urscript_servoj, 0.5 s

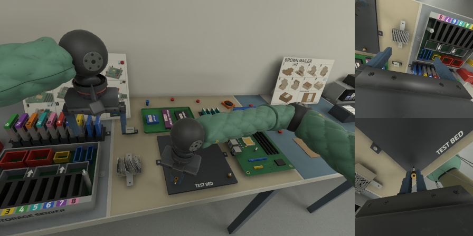R joints 77 19 -86 126 -100 97 -45, 493 107 861, -1 0 -100, -50 -86 0, 12. L joints 96 69 -84 128 99 -98 60, 583 326 1024, 0 -1 -100, 0 100 -1, 110. Torso joints 586. Base. Camera 208 247 1380, 72 -27 -64, -23 -96 14
servoj([1.3456, 0.3364, -1.5000, 2.1909, -1.7514, 1.6852, -0.7790]) # right
rq_move(226) # right
servoj([1.6750, 1.2026, -1.4596, 2.2425, 1.7300, -1.7042, 1.0551]) # left
rq_move(0) # left
set_torso([0.586])
set_base([0.000, 0.000, 0.0000])

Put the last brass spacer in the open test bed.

servoj([1.3448, 0.3401, -1.5007, 2.1916, -1.7528, 1.6840, -0.7819]) # right
rq_move(232) # right
